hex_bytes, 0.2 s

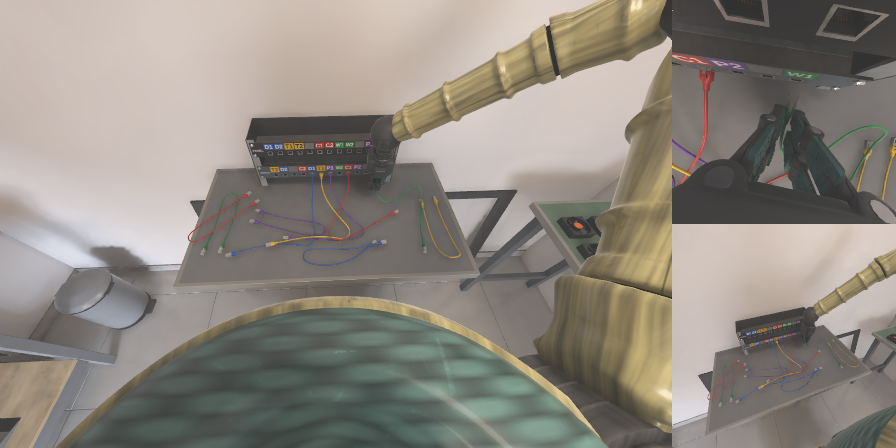R 139 587 612, 2 97 24, 99 1 -12, 11. Base. Head -3 54. Camera 670, 0 81 59, 100 0 0

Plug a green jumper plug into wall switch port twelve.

8477FD8197F57FF816FFF800800800800800
